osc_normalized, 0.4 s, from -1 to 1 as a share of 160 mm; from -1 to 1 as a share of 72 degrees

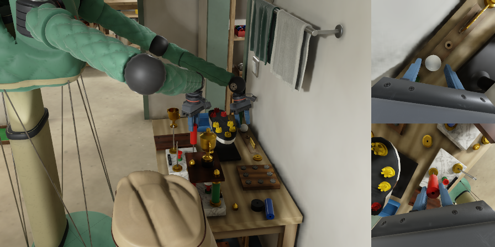R 645 -174 204, 0 1 -100, -64 -77 -1, 29. L 926 122 57, 18 -25 -95, -81 -59 0, 58. Base. Camera 549 -1619 980, 4 88 -46, 100 -4 0

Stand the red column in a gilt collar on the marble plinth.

[0.002, -0.005, -0.334, 0.000, 0.000, 0.000, 0.65, 0.017, -0.031, -0.104, 0.000, 0.000, -0.003, -0.05, 0.000, 0.000, 0.000]
